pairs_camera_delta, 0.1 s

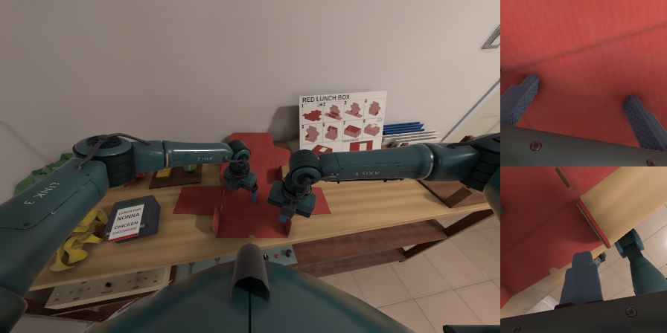R 98 151 497, -8 71 70, 92 31 -22, 0. L -34 106 648, 1 71 70, 87 34 -36, 99. Base. Head 0 44. Camera 1340, 0 -72 -69

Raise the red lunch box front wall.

R: position x=-6 y=+19 z=-7 rotation rx=-1.5 ry=+16.6 rz=+14.5 | L: position x=-2 y=+13 z=+10 rotation rx=-0.1 ry=-0.4 rz=+0.2 grip=+1 | base forward=+0 left=+0 turn_left=+0.0
